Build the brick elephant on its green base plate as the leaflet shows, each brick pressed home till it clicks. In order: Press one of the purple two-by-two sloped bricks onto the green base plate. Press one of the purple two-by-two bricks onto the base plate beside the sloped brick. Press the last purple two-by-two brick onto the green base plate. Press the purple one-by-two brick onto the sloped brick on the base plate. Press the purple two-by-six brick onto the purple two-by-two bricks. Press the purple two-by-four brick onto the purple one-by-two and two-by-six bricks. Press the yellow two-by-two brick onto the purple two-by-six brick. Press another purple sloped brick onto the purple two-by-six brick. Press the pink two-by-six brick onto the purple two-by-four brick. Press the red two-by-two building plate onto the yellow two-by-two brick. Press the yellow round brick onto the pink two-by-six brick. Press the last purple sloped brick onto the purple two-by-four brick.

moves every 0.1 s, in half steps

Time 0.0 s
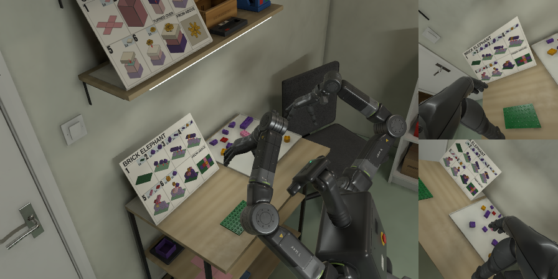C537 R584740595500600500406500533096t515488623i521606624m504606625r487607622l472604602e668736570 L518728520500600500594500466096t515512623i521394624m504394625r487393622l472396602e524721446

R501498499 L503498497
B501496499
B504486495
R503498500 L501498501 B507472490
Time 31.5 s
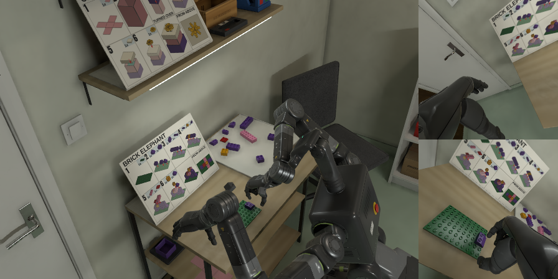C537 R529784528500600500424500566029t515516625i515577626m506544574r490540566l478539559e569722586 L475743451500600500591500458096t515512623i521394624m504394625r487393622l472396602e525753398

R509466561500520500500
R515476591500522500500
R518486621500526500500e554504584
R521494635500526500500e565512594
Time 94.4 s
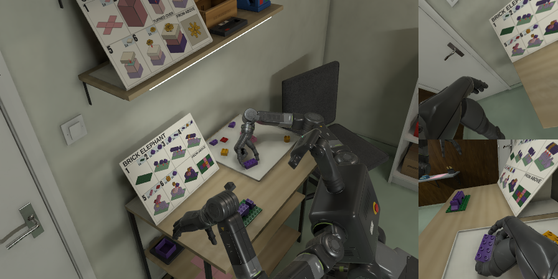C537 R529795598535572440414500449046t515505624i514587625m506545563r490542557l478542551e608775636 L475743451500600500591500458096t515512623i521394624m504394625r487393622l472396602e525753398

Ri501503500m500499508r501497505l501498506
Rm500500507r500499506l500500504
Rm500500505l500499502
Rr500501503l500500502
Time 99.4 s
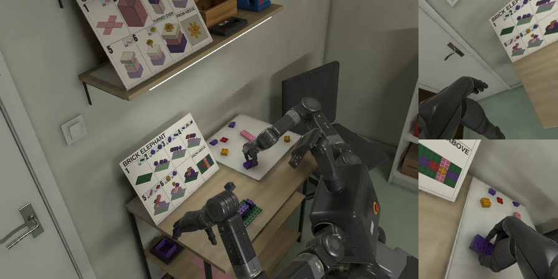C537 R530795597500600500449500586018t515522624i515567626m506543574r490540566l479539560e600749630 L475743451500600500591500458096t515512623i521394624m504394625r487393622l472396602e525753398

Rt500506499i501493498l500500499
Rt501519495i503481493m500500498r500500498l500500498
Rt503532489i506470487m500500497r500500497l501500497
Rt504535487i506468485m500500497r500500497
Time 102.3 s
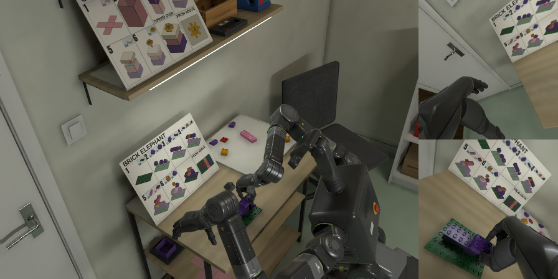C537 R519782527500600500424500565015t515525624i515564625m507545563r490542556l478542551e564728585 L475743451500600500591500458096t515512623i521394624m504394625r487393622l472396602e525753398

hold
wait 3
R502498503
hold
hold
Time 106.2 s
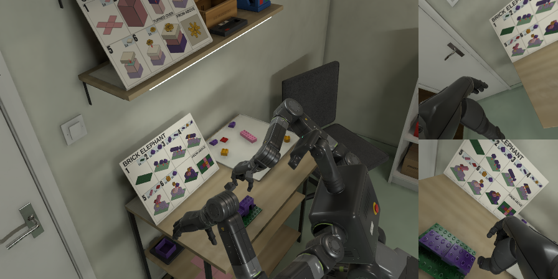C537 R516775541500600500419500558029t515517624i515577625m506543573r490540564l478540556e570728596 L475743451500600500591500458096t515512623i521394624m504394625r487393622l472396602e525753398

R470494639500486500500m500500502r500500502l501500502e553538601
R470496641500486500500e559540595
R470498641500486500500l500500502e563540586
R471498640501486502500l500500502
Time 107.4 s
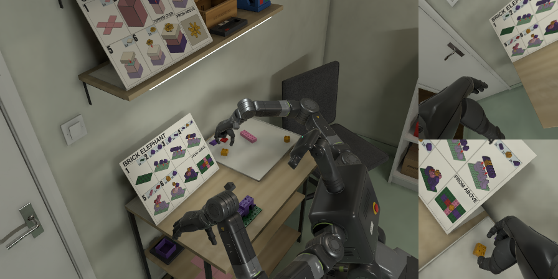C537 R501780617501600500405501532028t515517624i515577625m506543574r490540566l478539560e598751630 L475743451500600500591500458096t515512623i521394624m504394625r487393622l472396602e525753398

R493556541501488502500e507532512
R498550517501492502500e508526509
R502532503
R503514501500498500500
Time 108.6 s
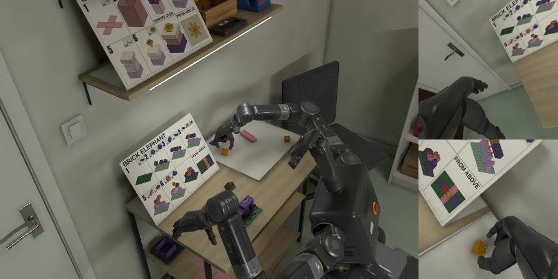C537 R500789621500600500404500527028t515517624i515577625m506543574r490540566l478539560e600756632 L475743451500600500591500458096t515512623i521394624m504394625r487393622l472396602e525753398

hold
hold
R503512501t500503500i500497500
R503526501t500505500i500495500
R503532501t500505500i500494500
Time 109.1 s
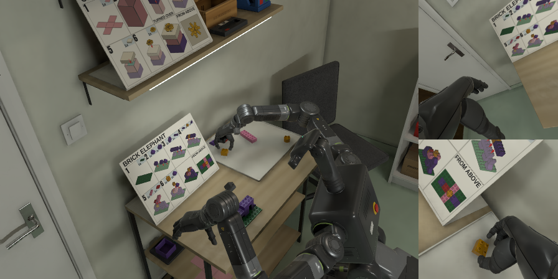C537 R500790621500600500404500527026t515518624i515576625m506543574r490540566l478539560e600757632 L475743451500600500591500458096t515512623i521394624m504394625r487393622l472396602e525753398

R501524502t500505500i500494500
R503514501t500504500i500494500
R503504501t500504500i500494500
Rt500504500i500494500
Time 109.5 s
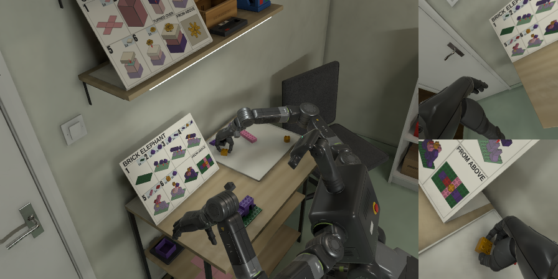C537 R500795621500600500404500527017t515524625i515569626m507543574r490540566l478539560e600759633 L475743451500600500591500458096t515512623i521394624m504394625r487393622l472396602e525753398

Rt500501500i500498500
Rt501511497i502488496m500500499r500500499l501500499
Rt502522493i504478492m500500497r500500497l501500497
Rt503529490i505472489
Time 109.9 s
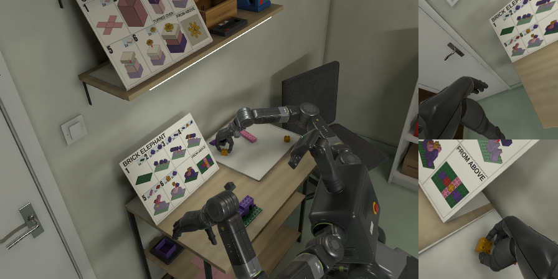C537 R500795621500600500404500527015t515525624i516566625m507543572r490540564l479540558e600759633 L475743451500600500591500458096t515512623i521394624m504394625r487393622l472396602e525753398

Rm500500497r500500497
Rm500500497r500500497l501500498
R502486499m500500497l501501498
R502464499500502500500t507527491i496473489m500500497r500500497l500500498
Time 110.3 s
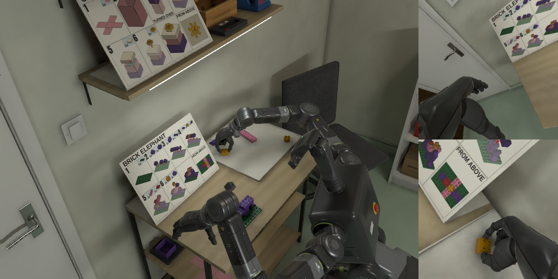C537 R500794621500600500404500527013t511527624i524565626m507543569r490540561l479540555e600758633 L475743451500600500591500458096t515512623i521394624m504394625r487393622l472396602e525753398

R503434494500504500500t509527491i496473488m500500497r500501497l500500498
R506412483500508500500e489458485
R514408455500510500500t509528490i502473489m500500497r500501497l500501498
R525418419500512500500t505528490i504474490m500500497l500501498
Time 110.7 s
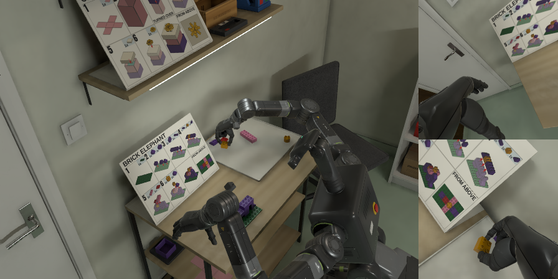C537 R502778616500600500405500532014t518526624i522566626m507544565r490541558l478541553e599752630 L475743451500600500591500458096t515512623i521394624m504394625r487393622l472396602e525753398

R532442386500512500500
R536468369500512500500i498472489m500501498r500501499l500501499e476460474
R537488362500512500500i504474490l500501499e472460470
R536496360500514500500
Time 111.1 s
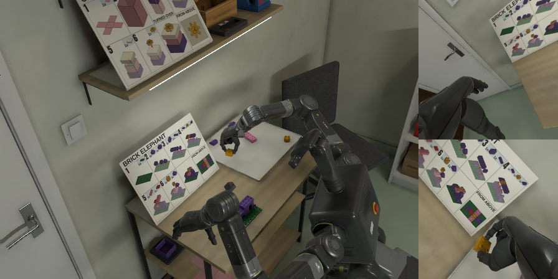C537 R507773590500600500408500540014t520526624i515566625m507544563r490542557l478542551e595743626 L475743451500600500591500458096t515512623i521394624m504394625r487393622l472396602e525753398

R531498360500514500500t500528490i501473489m500501500r500501499
R526496359500514500500
R521498359499514498500e433456426
R518498357499514498500e431452410
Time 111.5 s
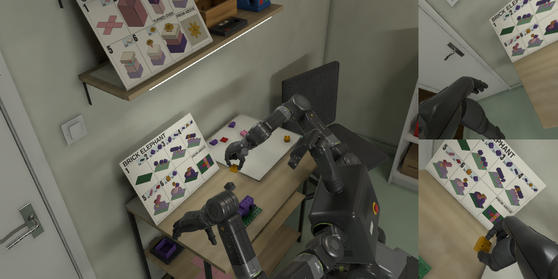C537 R511773563500600500413500549015t519526624i518566626m507545563r490542556l478542551e583736615 L475743451500600500591500458096t515512623i521394624m504394625r487393622l472396602e525753398

R513498357499514498500e429458400
R510498356498514501500e431466390
R507498363498514501500e438470383
R506500373498514501500e448476384
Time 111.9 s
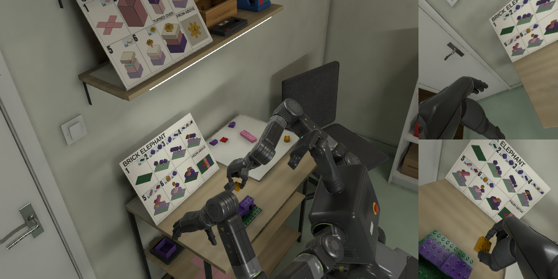C537 R511773536500600500418500557015t519526624i518566626m507545563r490542556l478542551e570728595 L475743451500600500591500458096t515512623i521394624m504394625r487393622l472396602e525753398

R504502390500514500500e458484393
R503508404500512500500e466492404
R502514430498510501500
R502524455498508501500
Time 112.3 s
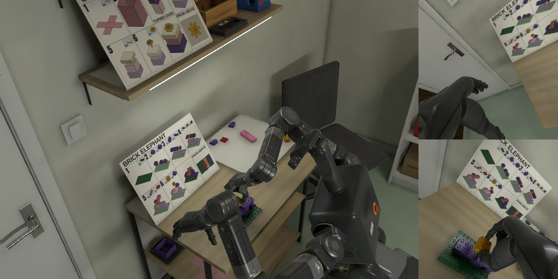C537 R511775518500600500422500563015t519526624i518566626m507545563r490542556l478542551e563725577 L475743451500600500591500458096t515512623i521394624m504394625r487393622l472396602e525753398

R502522478498506501500
R502512492500504500500
hold
hold
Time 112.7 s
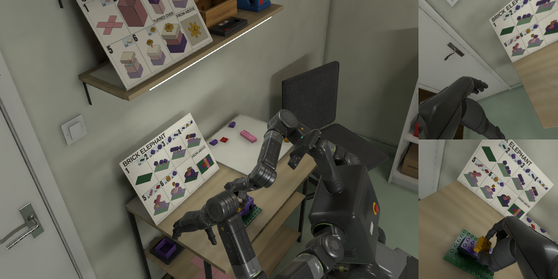C537 R511778516500600500424500565015t519526624i518566626m507545563r490542556l478542551e561726573 L475743451500600500591500458096t515512623i521394624m504394625r487393622l472396602e524753398

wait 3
R502498503
hold
Rt500527491r499501500
hold
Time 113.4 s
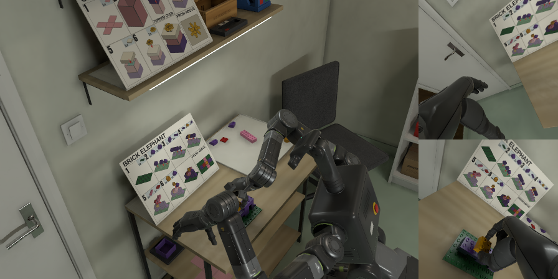C537 R511778517500600500424500565015t518526624i518566626m507545563r490542556l478542551e561727574 L475743451500600500591500458096t515512623i521394624m504394625r487393622l472396602e524753398

hold
R506506503500496500500
R507516505500494500500
R507524505500494500500
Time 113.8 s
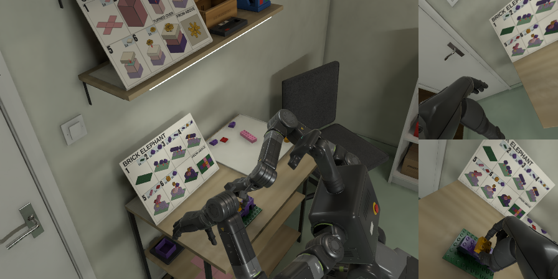C537 R511779517500600500423500563015t516526624i518566626m507545563r489543556l478542551e561727575 L475743451500600500591500458096t515512623i521394624m504394625r487393622l472396602e524753398

R505524504
R505518504t504528490
R505510504
R505504504
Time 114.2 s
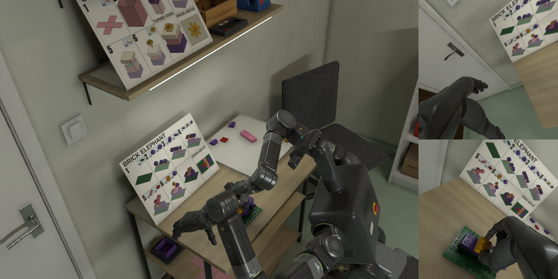C537 R512783518500600500422500562015t517526624i518566626m507545563r489543556l478542551e560729576 L475743451500600500591500458096t515512623i521394624m504394625r487393622l472396602e524753398

R504502502
R503504501
R503506501
R503514501
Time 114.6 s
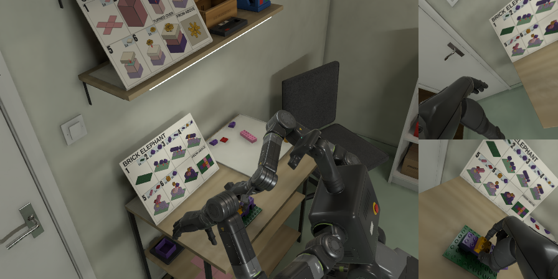C537 R512784518500600500422500562015t517526624i518566626m507545563r489543556l478542551e560729576 L475743451500600500591500458096t515512623i521394624m504394625r487393622l472396602e525753398

R503520501
R504522502
R504524502
Rt501527491
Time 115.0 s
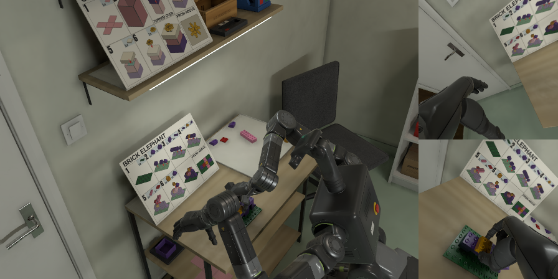C537 R512785518499600500422499562015t517526624i518566625m507545563r489543556l478542551e560730577 L475743451500600500591500458096t515512623i521394624m504394625r487393622l472396602e525753398

R501516502
R503506501
R503500501
R503498501
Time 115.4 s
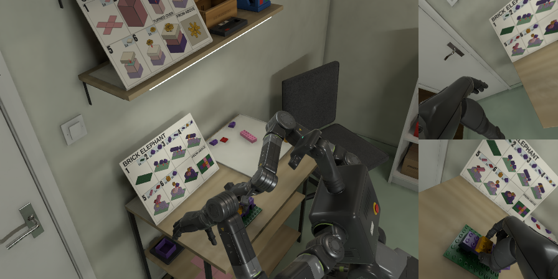C537 R512786518500600500422500562015t517526624i518566625m507545563r489543556l478542551e559730577 L475743451500600500591500458096t515512623i521394624m504394625r487393622l472396602e524753398

hold
hold
R503498501
R503496501
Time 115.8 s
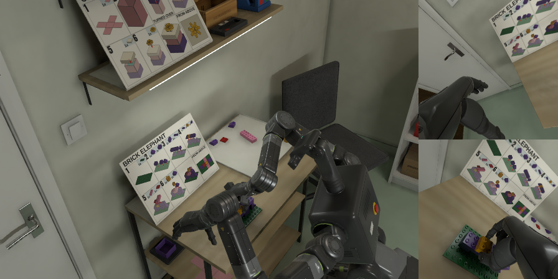C537 R512785518500600500422500562015t517525624i518566625m507545563r489543556l478542551e560730576 L475743451500600500591500458096t515512623i521394624m504394625r487393622l472396602e524753398

R503492501
R503490501
hold
hold
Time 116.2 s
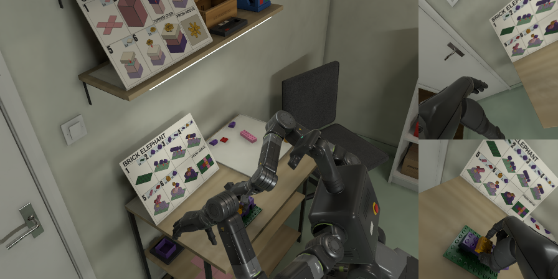C537 R512784518500600500422500562015t516525624i518566625m507545563r489543556l478542551e560730576 L475743451500600500591500458096t515512623i521394624m504394625r487393622l472396602e524753398

hold
R502500503500506500500
R503502505500512500500e501494490
R505502504500512500500
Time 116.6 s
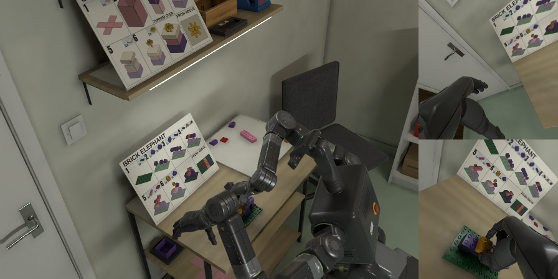C537 R512785518500600500425500566015t516525624i518566625m507545563r489543556l478542551e560729576 L475743451500600500591500458096t515512623i521394624m504394625r487393622l472396602e525753398

R504502502
R503504501
R501508502
R503516501
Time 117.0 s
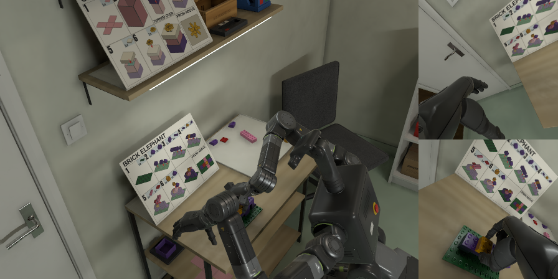C537 R512786518500600500426500567015t516525624i518565625m507545563r489543556l478542551e560729575 L475743451500600500591500458096t515512623i521394624m504394625r487393622l472396602e525753398

R503522501
R503526501
R503522501
hold
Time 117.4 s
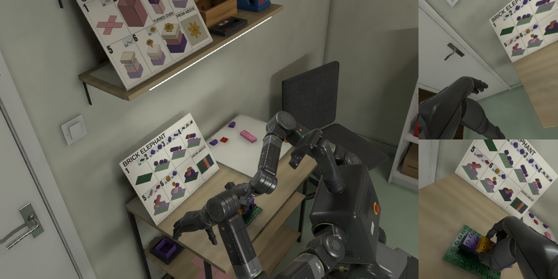C537 R512787518499600500426499567015t516526624i518565625m507545563r489543556l478542551e559730575 L475743451500600500591500458096t515512623i521394624m504394625r487393622l472396602e525753398

R503518501
R503508501
R503502501
R503500501
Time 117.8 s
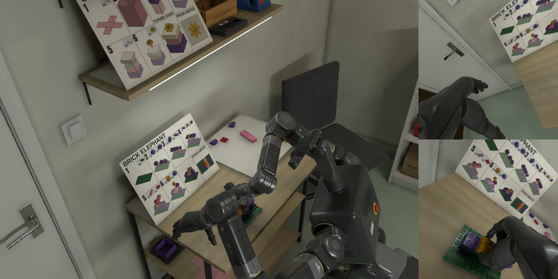C537 R512787518500600500426500567015t516525624i518565625m507545563r489543556l478542551e559730575 L475743451500600500591500458096t515512623i521394624m504394625r487393622l472396602e524753398

hold
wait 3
R503500501t501515496i500486496
R503498501t500499500i500499500
R503496501i500501500
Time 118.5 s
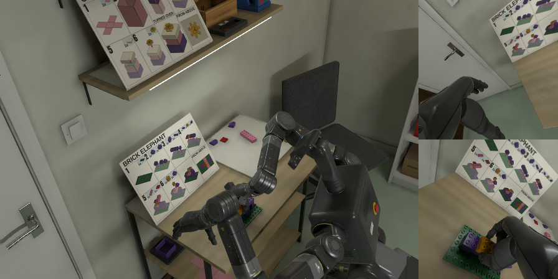C537 R512787518500600500426500567016t515524624i517566625m507545563r489543556l478542551e559730575 L475743451500600500591500458096t515512623i521394624m504394625r487393622l472396602e524753398

Rt500499500i501501500
R503496501t500499500i500502500
R503490501t500498500i500502500
R503470501498502501500t500492500i499509500m500499504r500498503l500499503
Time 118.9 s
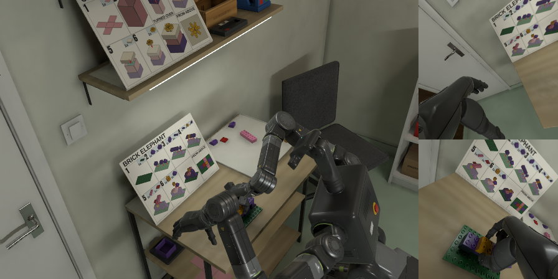C537 R512787518500600500426500567020t515522624i518568626m507545563r489543556l478542551e559730575 L475743451500600500591500458096t515512623i521394624m504394625r487393622l472396602e525753398

R502450508498506501500t500494500i499508500m500498507r501497504
R502442536496514505500t500496500i498505500m500498507r500498506l501498506
R502448572494522506500m500500506l501499503
R501466612492530507500i499500500m500500505r500500503l500500503e536490581
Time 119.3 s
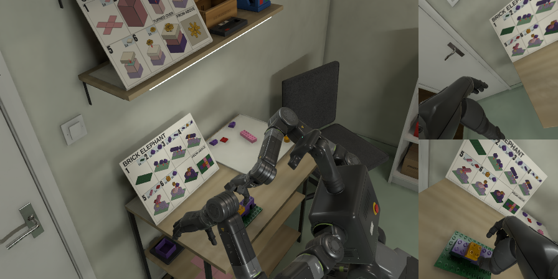C537 R512777524498600498432500573028t515516624i516576626m507543571r490540562l478540556e563727580 L475743451500600500591500458096t515512623i521394624m504394625r487393622l472396602e525753398

R500482638493534508500r500500502l500500502e543500595
R501492651494536510500r500500502e549508603
R500498654494536510500t500501500r500500502e553516601
R501498651494538510500r500500502l501500501
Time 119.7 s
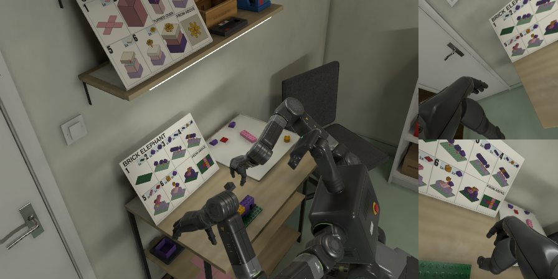C537 R512775552491599494450500587028t515516624i515576626m507543574r490540564l478540558e573727599 L475743451500600500591500458096t515512623i521394624m504394625r487393622l472396602e525753398

R501498651495538512500
R502498653495540512500
R501500651496540514500l500499501e557526569
R502500653496542514500e554526559
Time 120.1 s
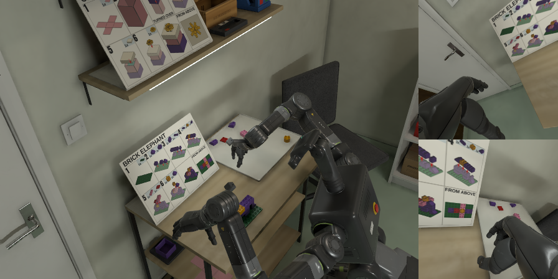C537 R513775577482598494471500596028t515517624i515576626m507543574r490540566l479540559e585732614 L475743451500600500591500458096t515512623i521394624m504394625r487393622l472396602e525753398

R501498651497544515500e552524551
R501498649499544514500e547522542
R501500651502544515500
R500500650502542515500
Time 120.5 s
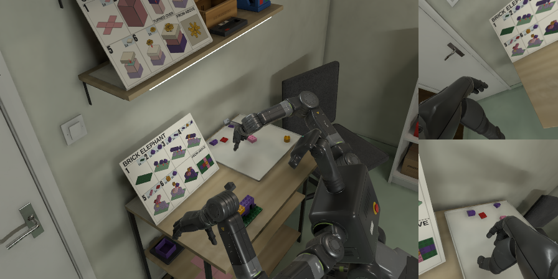C537 R513775610471596500503500600028t515517624i515576626m507543574r490540566l478539560e595737623 L475743451500600500591500458096t515512623i521394624m504394625r487393622l472396602e525753398

R500500650502542515500
R501500649503542514500e520520519
R501500649505542513500e511516512
R500498650506540515500e505516509
